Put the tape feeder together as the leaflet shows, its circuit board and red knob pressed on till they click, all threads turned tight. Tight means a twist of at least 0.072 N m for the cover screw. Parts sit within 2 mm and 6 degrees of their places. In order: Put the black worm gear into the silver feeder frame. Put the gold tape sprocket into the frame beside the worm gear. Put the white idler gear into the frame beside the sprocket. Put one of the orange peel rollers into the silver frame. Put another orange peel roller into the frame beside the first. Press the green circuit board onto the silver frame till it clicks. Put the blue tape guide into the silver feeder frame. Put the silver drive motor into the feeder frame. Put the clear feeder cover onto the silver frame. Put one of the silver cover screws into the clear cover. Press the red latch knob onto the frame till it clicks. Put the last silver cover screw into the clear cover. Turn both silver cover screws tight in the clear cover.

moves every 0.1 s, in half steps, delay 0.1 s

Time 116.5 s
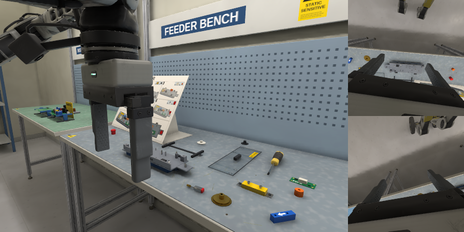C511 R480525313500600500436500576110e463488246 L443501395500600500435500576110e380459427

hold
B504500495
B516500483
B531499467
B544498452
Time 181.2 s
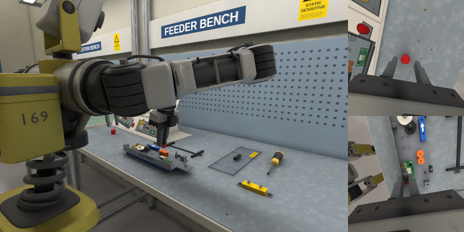C511 R485558425487599511564500577015e546489374 L407569536513599488433500426045e366501480

R434542580502504502500e443520594
R460554551
R485554520502502500500
R500534504
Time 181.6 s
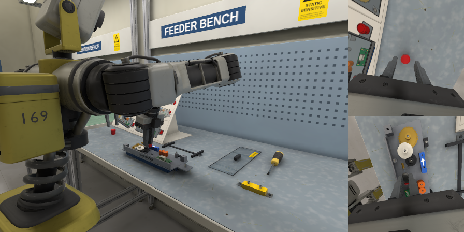C511 R472566441487599511567500575015e535493394 L407569536513598488433500426045e366500480

R502512502
hold
R500500500
R500500500502500500500
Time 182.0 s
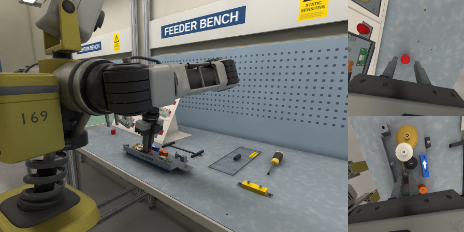C511 R471571442487598512567500574015e534495395 L407569536513598488433500426045e366500480

R500504500512500496500
R500508500522500493500
R500508500516498496500
R500510500
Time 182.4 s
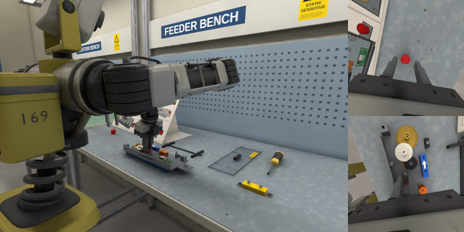C511 R471572442490597520567492574015e535495394 L407569536513598488433500426045e366500481

R500508498500500500500
R500502496
R500502494
hold
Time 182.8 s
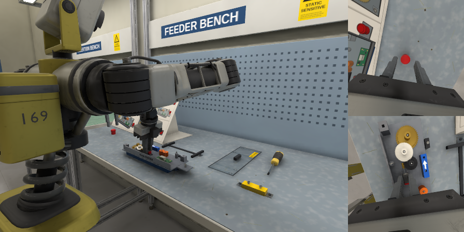C511 R471573442490597523567489574015e535495394 L407569536513598488433500426045e366500481

R500504498494500502500
R500506498488500504500
R500506498484500504500
R500506500484500504500
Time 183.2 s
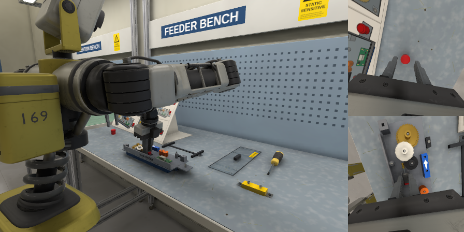C511 R471573442489598519567493574015e535496394 L407569536513598488433500426045e366500481

R500506500490498502500
hold
hold
R500502500500500500510
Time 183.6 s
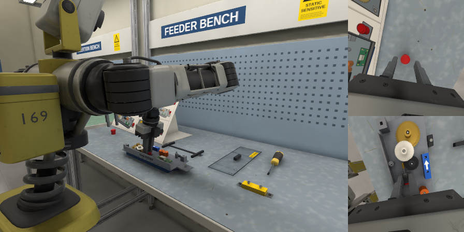C511 R471574442487598512567500575015e534497395 L407569536513598488433500426045e366500480

hold
hold
hold
R500494500
R502474500
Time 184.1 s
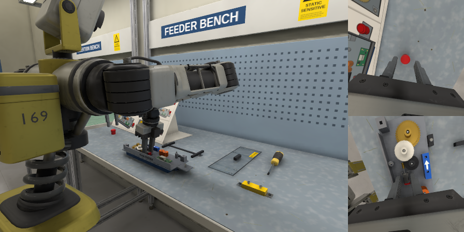C511 R471574442487598512567500575025e534497395 L407569536513598488433500426045e366500481

R510450500500504500500
R546440501498518498500
R584442503496534498500e532462447
R612464503496546498500e536472437
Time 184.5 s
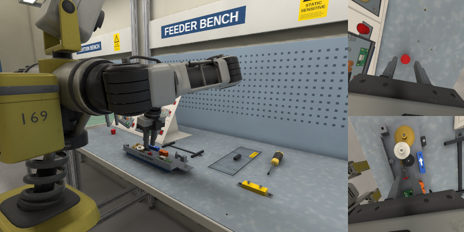C511 R476565442488599512571500571025e537492391 L407569536513598488433500426045e366500480

R626488502494556496503
R632500504492564496500
R632500504492568496500
R632500502492570496500
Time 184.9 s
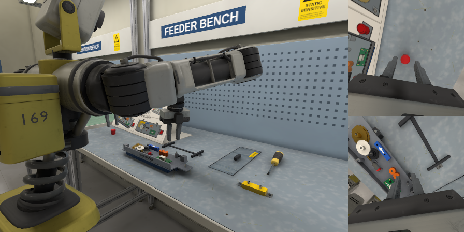C511 R502560442495599511593501536028e544489378 L407569536513598488433500426045e366501480

R630500500492572498500
R630502500492572500500
R630502502492570500500
R628500502494564500503e500500502
